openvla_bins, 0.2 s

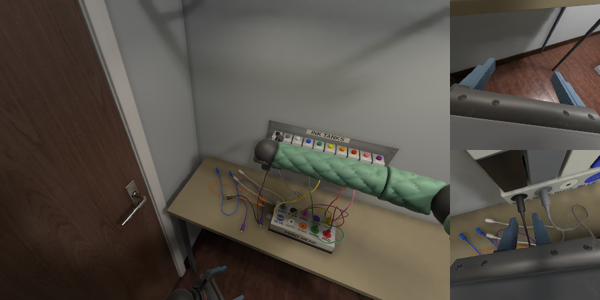R 196 63 933, 24 28 93, 91 27 -32, 26. L 22 476 766, 74 8 67, 52 55 -65, 100. Base. Camera 1673, 0 -76 -65

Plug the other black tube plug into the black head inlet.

122 123 113 124 129 130 61 128 128 128 128 128 128 232 128 128 128
